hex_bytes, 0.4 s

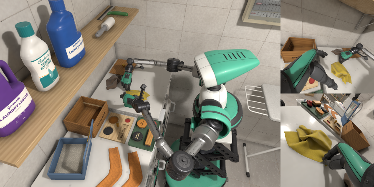R -93 1028 1095, -2 100 -4, -24 -5 -97, 0, tips 15 43 124, 24 50 125, 6 47 125, -10 40 59, -21 40 53. L -45 828 821, 21 62 76, 96 1 -28, 96, tips 15 12 123, 24 -105 124, 6 -106 125, -10 -40 66, -21 -39 60. Base. Camera 1043, 0 70 71, 100 0 0

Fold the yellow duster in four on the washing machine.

80383176D8008008009247F969782680892B80880094380A8027FD83B7FC7F4834800800800800800800000800800800800800800800800800800800800800800800800800800
